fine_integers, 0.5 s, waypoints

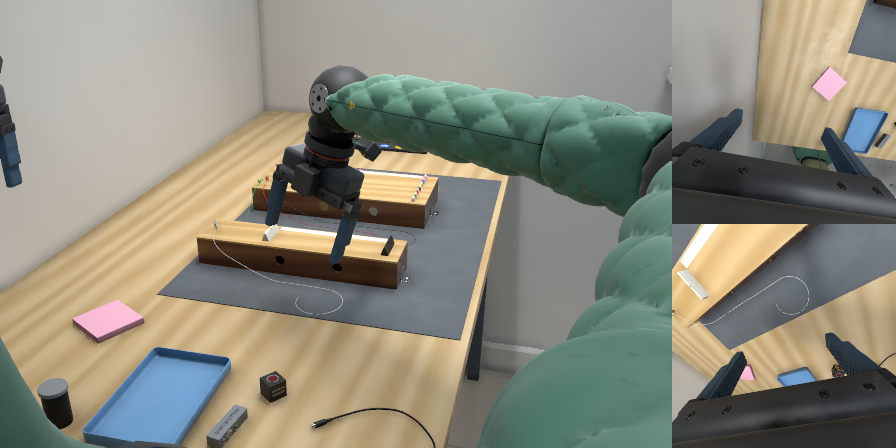R 875 134 932, -8 27 -96, -27 -93 -23, 110. L 705 539 1044, 0 0 -100, 0 -100 0, 110. Camera 15 -235 1374, 85 32 -41, 34 -94 -2
87479,13386,93199,-28560,3836,1735,11000,70460,53901,104365,31415,-8,-33,11000

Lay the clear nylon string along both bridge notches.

90019,9465,93194,-31188,4455,10,11000,70492,53915,104383,31417,-8,-24,11000
